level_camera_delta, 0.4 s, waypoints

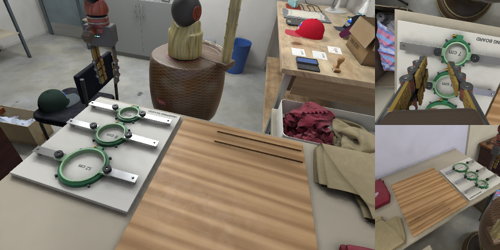R -267 381 716, -1 100 0, 100 1 -10, 38. Base. Camera 559, 3 64 77, 100 -4 0

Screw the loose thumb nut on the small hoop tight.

R500496499500500500500 B501501500
